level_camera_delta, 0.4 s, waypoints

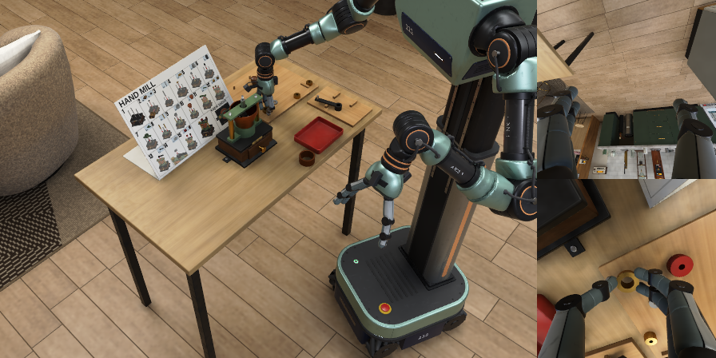R -36 1341 1627, 0 100 0, -41 0 91, 23, tips 0 -21 145, 12 18 147, -12 20 146. L 188 971 786, -38 89 -24, 53 0 -85, 126, tips 0 75 145, 12 -74 147, -12 -74 147. Base. Camera 1382, -2 73 69, 100 2 0

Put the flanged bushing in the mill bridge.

R500487500500500500486t500511497i500491497m500492498 L500500500500500500500 B500500500
